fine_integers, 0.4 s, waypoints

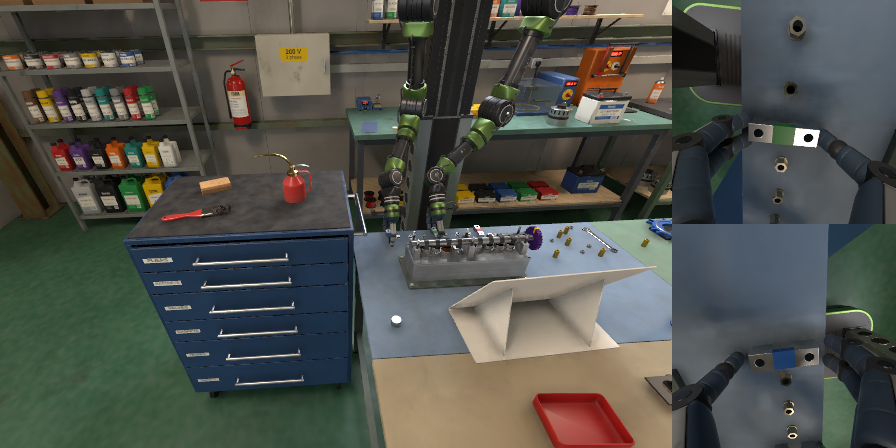R 293 -302 17, -3 1 -100, -100 2 3, 86, tips 0 -52 145, 12 51 147, -12 50 147. L 295 -111 17, -1 7 -100, 100 0 -1, 65, tips 0 41 140, 12 -42 144, -12 -41 142. Base. Camera 1364 -581 802, -83 4 -56, 6 100 -2
29314,-30245,1705,21924,-22301,-431,8611,0,-5245,14502,1151,5109,14664,-1151,5042,14662,29461,-11134,1701,-21791,-21866,-607,6527,0,4121,14044,1152,-4157,14416,-1151,-4075,14172,0,0,0

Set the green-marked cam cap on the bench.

29310,-30216,1719,21921,-22298,-422,8635,0,-5247,14506,1152,5120,14655,-1151,5010,14676,29456,-11154,1567,-21797,-21872,-587,7148,0,4500,14563,1151,-4552,14728,-1152,-4451,14687,10,0,3
